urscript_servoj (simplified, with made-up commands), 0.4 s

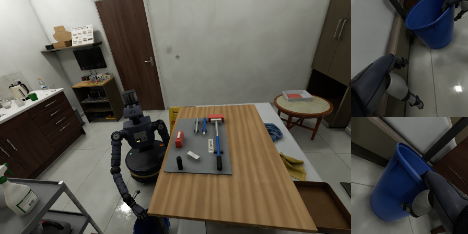R joints 38 17 -40 55 70 -25 -43, 701 -111 200, 34 20 -92, 72 58 39, 29, tips 16 24 124, 21 70 125, 5 67 124, -14 68 122, -28 69 110. L joints 11 10 -20 120 0 -93 22, 489 143 306, 0 0 -100, -100 0 0, 96, tips 15 12 123, 21 -106 124, 4 -106 125, -13 -107 122, -28 -104 102. Torso joints 149. Base. Camera 1526 143 1583, -84 15 -51, 26 96 -14
right: servoj([0.6714, 0.3032, -0.7017, 0.9514, 1.2263, -0.4443, -0.7570])
right: rq_move(177)
right: set_thumb([0.016, 0.024, 0.124])
right: set_index([0.021, 0.070, 0.125])
right: set_middle([0.005, 0.067, 0.124])
right: set_ring([-0.014, 0.068, 0.122])
right: set_little([-0.028, 0.069, 0.110])
left: servoj([0.1960, 0.1781, -0.3494, 2.0992, 0.0009, -1.6172, 0.3909])
left: rq_move(0)
left: set_thumb([0.015, 0.012, 0.123])
left: set_index([0.021, -0.106, 0.124])
left: set_middle([0.004, -0.106, 0.125])
left: set_ring([-0.013, -0.107, 0.122])
left: set_little([-0.028, -0.104, 0.102])
set_torso([0.149])
set_base([0.000, 0.000, 0.0000])

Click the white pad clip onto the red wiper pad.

right: rq_move(139)
right: set_thumb([0.015, 0.018, 0.124])
right: set_index([0.021, 0.076, 0.125])
right: set_middle([0.004, 0.076, 0.125])
right: set_ring([-0.013, 0.077, 0.122])
right: set_little([-0.028, 0.078, 0.110])
set_base([0.000, 0.000, 0.0001])
